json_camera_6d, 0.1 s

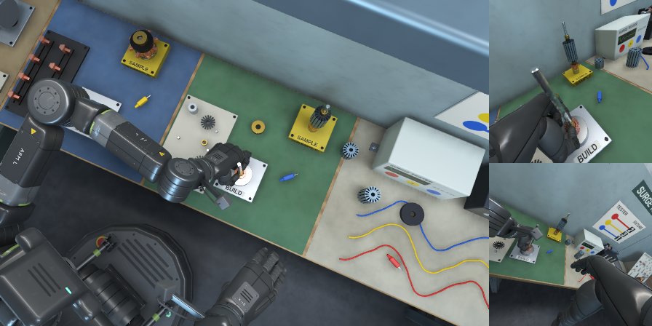R 1 217 751, 0 16 99, 71 -70 11, 96, tips 15 -12 123, 21 106 124, 4 106 125, -13 107 122, -28 104 102. L -10 24 977, 28 34 90, -57 81 -13, 4, tips 18 -33 106, 18 -59 108, 6 -44 67, -10 -41 60, -21 -41 54. Camera 1800, 0 -16 -99
{"right": {"position": [0.001, 0.217, 0.751], "rotation": [-0.706, -0.700, 0.110, 0.708, -0.697, 0.114], "gripper": 0.096, "thumb": [0.015, -0.012, 0.123], "index": [0.021, 0.106, 0.124], "middle": [0.004, 0.106, 0.125], "ring": [-0.013, 0.107, 0.122], "little": [-0.028, 0.104, 0.102]}, "left": {"position": [-0.010, 0.024, 0.977], "rotation": [0.769, 0.480, -0.422, -0.574, 0.809, -0.127], "gripper": 0.004, "thumb": [0.018, -0.033, 0.106], "index": [0.018, -0.059, 0.108], "middle": [0.006, -0.044, 0.067], "ring": [-0.010, -0.041, 0.060], "little": [-0.021, -0.041, 0.054]}}

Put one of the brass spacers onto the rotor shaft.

{"right": {"position": [0.002, 0.217, 0.751], "rotation": [-0.706, -0.699, 0.111, 0.708, -0.697, 0.114], "gripper": 0.096, "thumb": [0.015, -0.012, 0.123], "index": [0.021, 0.106, 0.124], "middle": [0.004, 0.106, 0.125], "ring": [-0.013, 0.107, 0.122], "little": [-0.028, 0.104, 0.102]}, "left": {"position": [-0.010, 0.024, 0.977], "rotation": [0.769, 0.480, -0.422, -0.574, 0.809, -0.128], "gripper": 0.002, "thumb": [0.018, -0.034, 0.106], "index": [0.018, -0.058, 0.108], "middle": [0.006, -0.044, 0.067], "ring": [-0.010, -0.041, 0.059], "little": [-0.021, -0.040, 0.054]}}
